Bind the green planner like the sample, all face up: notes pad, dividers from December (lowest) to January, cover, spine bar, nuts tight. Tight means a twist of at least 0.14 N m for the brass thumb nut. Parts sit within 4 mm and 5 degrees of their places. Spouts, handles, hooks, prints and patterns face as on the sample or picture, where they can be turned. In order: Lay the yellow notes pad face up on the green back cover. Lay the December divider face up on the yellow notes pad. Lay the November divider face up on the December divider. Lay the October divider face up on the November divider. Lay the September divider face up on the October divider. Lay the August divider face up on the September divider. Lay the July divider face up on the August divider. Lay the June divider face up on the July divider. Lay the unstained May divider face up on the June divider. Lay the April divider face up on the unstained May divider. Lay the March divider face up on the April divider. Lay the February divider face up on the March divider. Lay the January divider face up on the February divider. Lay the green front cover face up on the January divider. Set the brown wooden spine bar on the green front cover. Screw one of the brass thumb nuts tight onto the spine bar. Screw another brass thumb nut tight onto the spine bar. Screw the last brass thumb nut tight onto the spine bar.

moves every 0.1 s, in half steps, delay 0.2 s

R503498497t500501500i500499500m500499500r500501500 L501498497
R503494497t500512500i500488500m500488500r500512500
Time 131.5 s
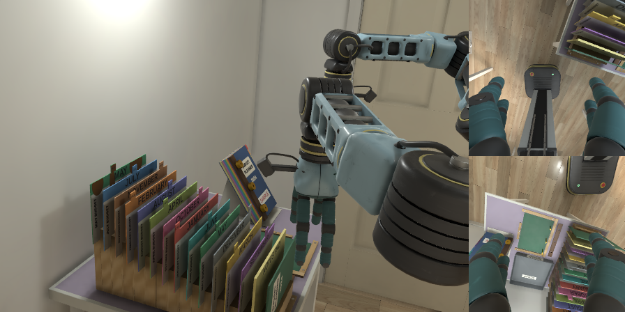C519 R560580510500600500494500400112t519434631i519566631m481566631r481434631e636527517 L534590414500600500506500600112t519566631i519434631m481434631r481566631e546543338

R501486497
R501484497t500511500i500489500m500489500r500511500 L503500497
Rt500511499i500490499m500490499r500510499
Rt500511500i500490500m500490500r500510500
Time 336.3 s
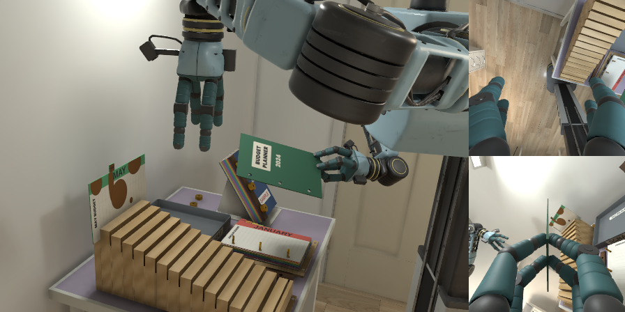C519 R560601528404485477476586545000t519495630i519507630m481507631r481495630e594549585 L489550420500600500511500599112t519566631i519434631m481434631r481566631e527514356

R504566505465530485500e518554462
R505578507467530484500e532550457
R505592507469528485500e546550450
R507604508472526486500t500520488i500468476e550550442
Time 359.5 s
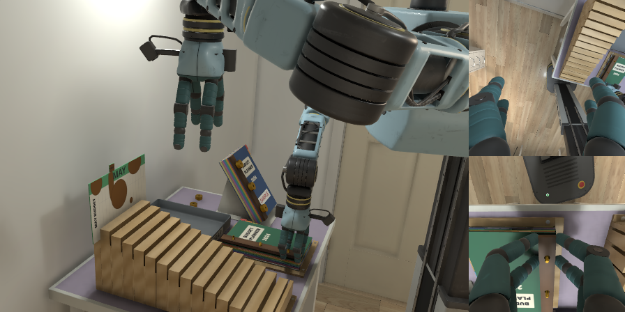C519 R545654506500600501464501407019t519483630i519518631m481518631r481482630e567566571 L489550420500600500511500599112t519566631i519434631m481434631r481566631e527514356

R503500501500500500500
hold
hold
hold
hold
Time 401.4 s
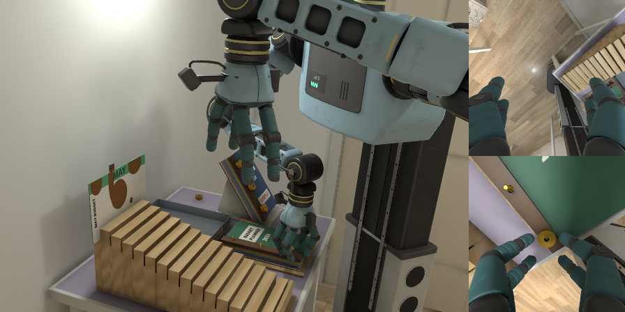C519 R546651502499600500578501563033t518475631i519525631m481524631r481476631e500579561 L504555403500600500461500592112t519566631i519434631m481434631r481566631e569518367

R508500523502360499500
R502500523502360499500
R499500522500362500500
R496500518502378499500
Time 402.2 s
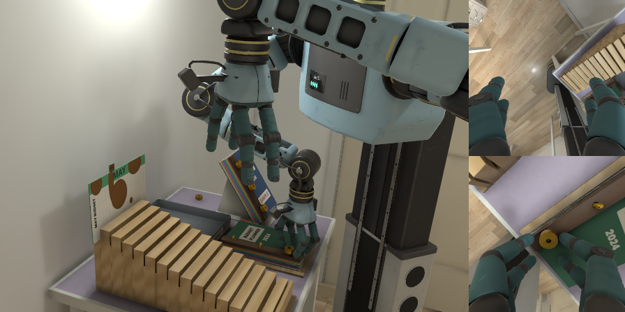C519 R547651508500600500439500580033t518475631i519525631m481524631r481476631e484567541 L504555403500600500461500592112t519566631i519434631m481434631r481566631e569518367

hold
hold
Rt500505500i500494500m500495500r500505500
R500500500500502500500t500510500
Rt500504500i500494500m500495500r500505500
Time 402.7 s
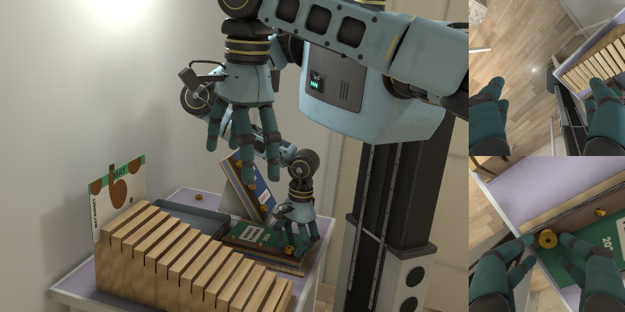C519 R547651509500600500433500575033t518475631i519525631m481524631r481476631e483566539 L504555403500600500461500592112t519566631i519434631m481434631r481566631e569518367

R503500501500508500500t500504500i500497500m500495500r500505500
R504500499500528500500t500503500i500499499m500495500r500505500
R506500494500556500500t500502499i500495498m500498499r500503499
R509500489500592500500t500504498i500490496m500494497r500506497
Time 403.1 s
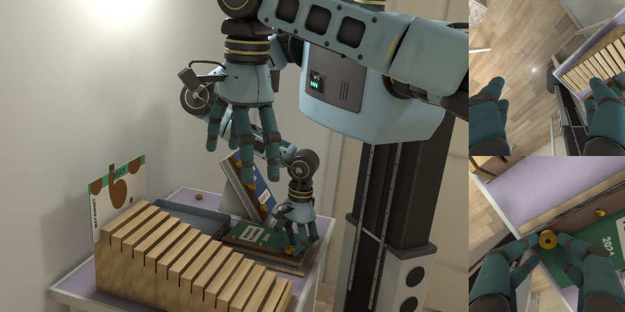C519 R546651509500600500435500576022t518482631i519520632m481519631r481481631e483566539 L504555403500600500461500592112t519566631i519434631m481434631r481566631e569518367

R507500485500618500500t500507497i500485495m500490496r500510495e539542565
R504500482498634501500i500485495
R502500480498640501500i500485495r500507498
R497498480498640501500
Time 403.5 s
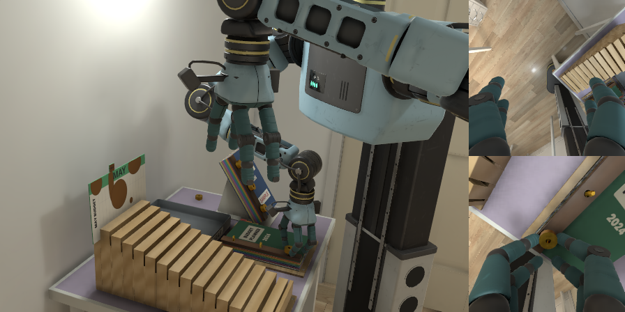C519 R547651507500600500475500597019t518484630i519519631m481513629r481488629e487571546 L504555403500600500461500592112t519566631i519434631m481434631r481566631e569518367

R493498481500642500500t500507498
R490498484500642500500r500501500
R487500488498642501500
R484500491499642503500
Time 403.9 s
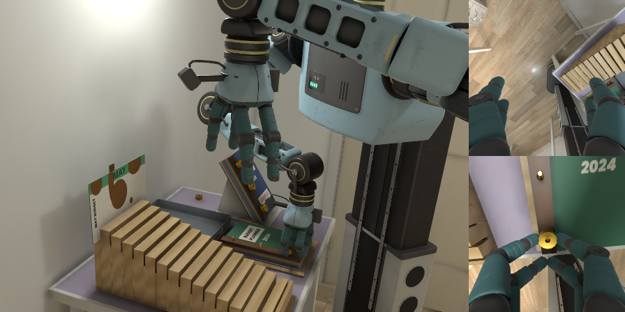C519 R547651504500600500555500584019t518484630i519518631m481508627r481494627e495577557 L504555403500600500460500592112t519566631i519434631m481434631r481566631e569518367

R483500493499642503500
R482498498500642500500
R482498502498642501500
R483498506498642501500i500488496
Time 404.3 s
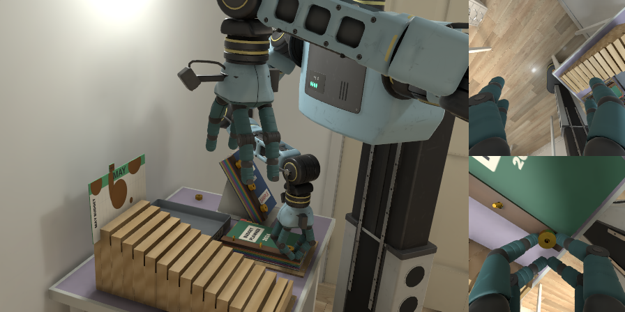C519 R544651502500600500599500515018t518483631i519518631m481508627r481493627e504580565 L504555403500600500461500592112t519566631i519434631m481434631r481566631e569518367

R484500510498642501500
R488500515498642501500
R491500516498642501500
R496498518500642500500
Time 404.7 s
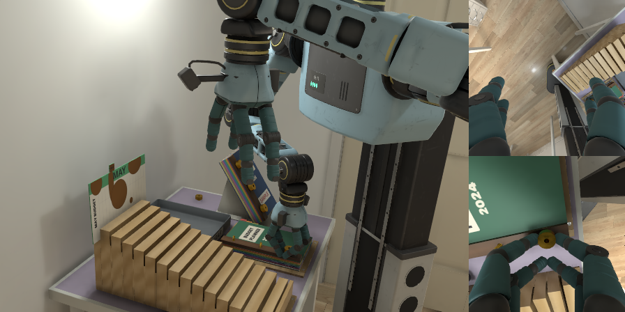C519 R540651503500600500577500436019t518483631i519517631m481508627r481493627e513581572 L504555403500600500461500592112t519566631i519434631m481434631r481566631e569518367

R498498520500642500500
R505500520500642500500
R508500518499642503500e560492528
R512500517499642503500e564492524
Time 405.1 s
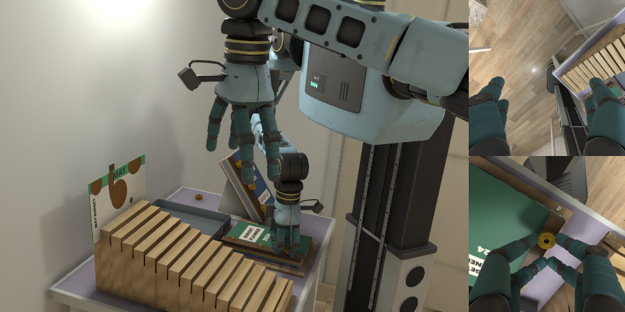C519 R539651506501600500504500400019t518483631i519517631m481508627r481493627e522581579 L504555403500600500460500592112t519566631i519434631m481434631r481566631e569518367

R516498516499642503500
R519500512498642501500
R522500507498642501500
R523500505500642500500
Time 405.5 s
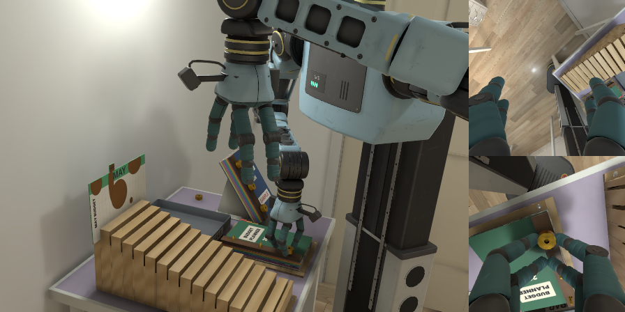C519 R540651509500600500428500431019t518483631i519517631m481508627r481493627e533580583 L504555403500600500461500592112t519566631i519434631m481434631r481566631e569518367

R523498500500642500500e594492495
R524500496500642500500e597490485
R522500490501642502500e600488478
R519500487501642502500e605484468
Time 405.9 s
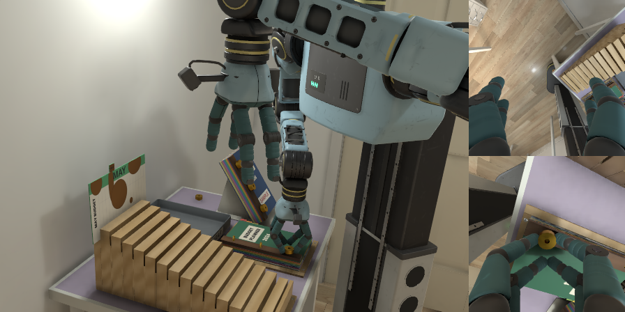C519 R543651510500600500400500508019t518483631i519518631m481508627r481493627e548578585 L504555403500600500460500592112t519566631i519434631m481434631r481566631e569518367

R517500483501642502500e608480458
R513498483498642501500e609476447
R510498480498638501500e604474439
R507500483500624500500e588474438
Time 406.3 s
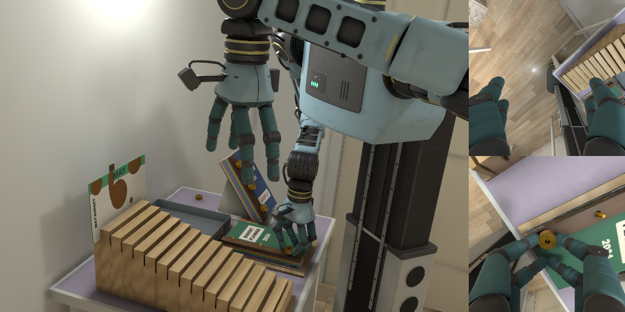C519 R547651509500600500439500580019t518484630i519518631m481508627r481493627e565576580 L504555403500600500461500592112t519566631i519434631m481434631r481566631e569518367

R504500486501600502500e569476442
R503500490501564502500e544484461
hold
hold
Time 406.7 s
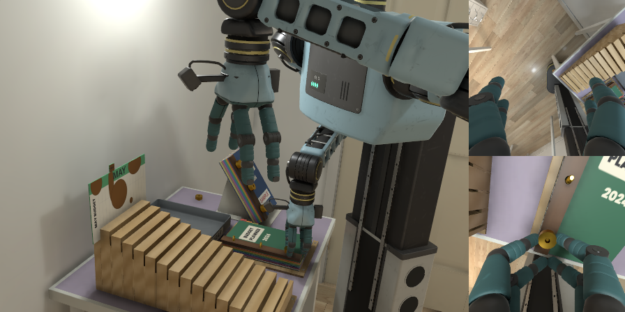C519 R547651506500600500510500600019t518484630i519518631m481508627r481493627e581572570 L504555403500600500460500592112t519566631i519434631m481434631r481566631e568518367

hold
hold
R503500501500502500500t500506498i500490497
R503500501500498500500t500502499i500497499m500499500
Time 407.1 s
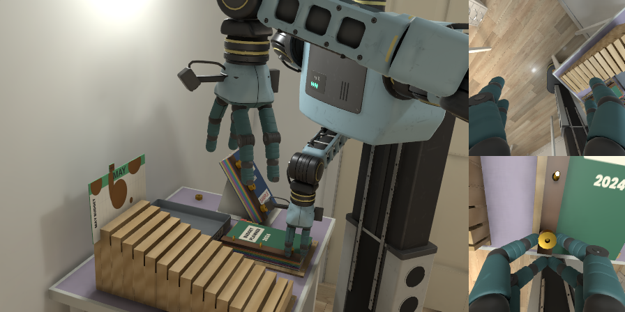C519 R547651505499600500523500597019t518484630i519518631m481508627r481493627e584571568 L504555403500600500460500592112t519566631i519434631m481434631r481566631e568518367

R504498505500472500500t500499500i500501500m500501500r500499500
R503498509500440500500t500497500i500503500m500503500r500497500
R501500515499404498500t500495500i500505500m500505500r500494500e434522553
R498500518499378498500t500493500i500507500m500511502r500487502e410528563
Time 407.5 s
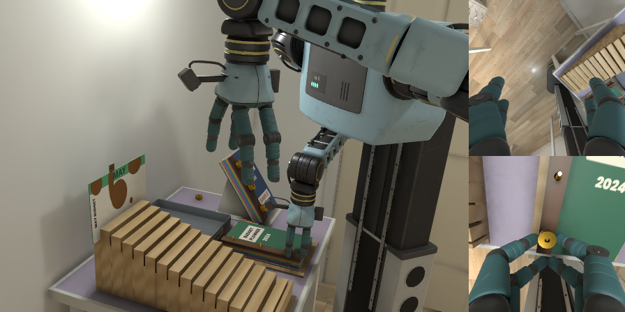C519 R548651505500600501515500599021t518482631i519519631m481508628r481493627e583571568 L504555403500600500461500592112t519566631i519434631m481434631r481566631e568518367

R492500520500362500500t500495501m500512503r500487503e395528564
R488500521500358500500i500502500m500510503r500489503e392524555
R485500518500356500500i500499500m500507502r500493502e391520544
R482500515499356498500e391516534
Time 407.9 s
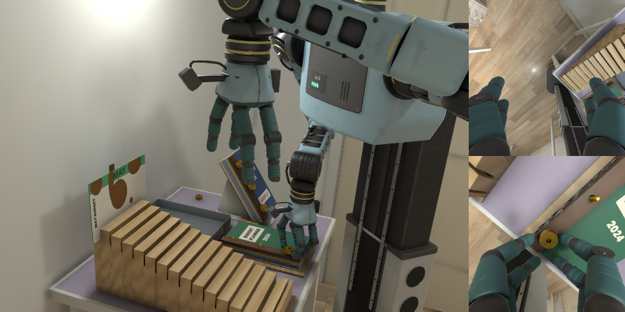C519 R547651508499600500446499584034t518475631i519526631m481519630r481481629e570575578 L504555403500600500461500592112t519566631i519434631m481434631r481566631e569518367

R480500509499356498500e393512522
R480500505500360500500e400510511
R482500502502376499500m500501500r500499500
R485500501502400499500
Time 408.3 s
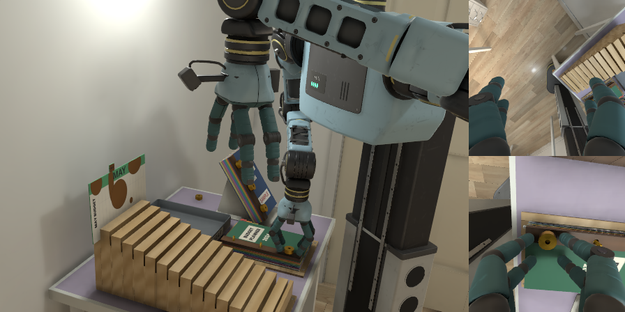C519 R544651510500600500401500514034t518475632i519525631m481523631r481477631e551578584 L504555403500600500461500592112t519566631i519434631m481434631r481566631e569518367

R492500501499436498500
hold
hold
hold
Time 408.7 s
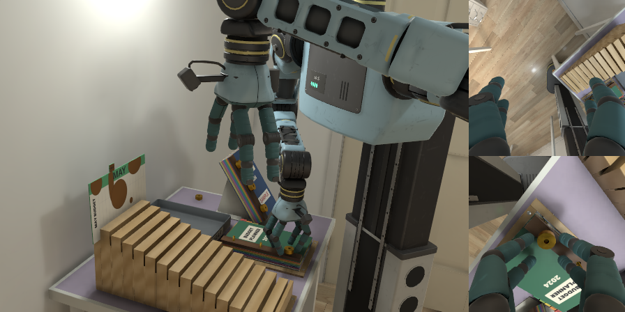C519 R541651510500600500408500460033t518475632i519524631m481524631r481476631e539579585 L504555403500600500461500592112t519566631i519434631m481434631r481566631e569518367

hold
Rt500506499i500494499m500495500r500504500
hold
R502500499500502500500t500506500i500495500r500504500
R503500501501506502500t500505500i500496500m500495500r500504500
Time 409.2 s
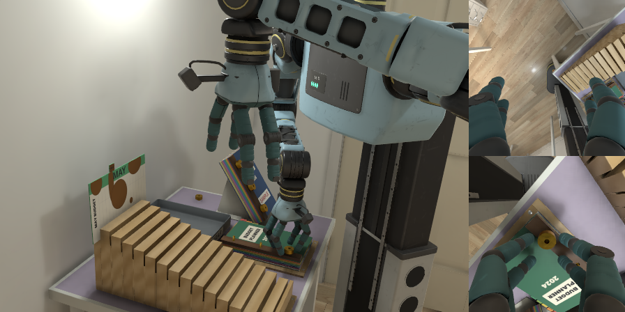C519 R541651510500600500409500458031t518476631i519524631m481523631r481476631e538579585 L504555403500600500460500592112t519566631i519434631m481434631r481566631e569518367

R505500502501528502500t500499500i500496500m500495500r500504500
R510500503500554500500i500499500r500504500
R513500502500586500500t500503499i500497499m500498499r500502499
R518500502500608500500t500508498i500492497m500495498r500506498e569494497
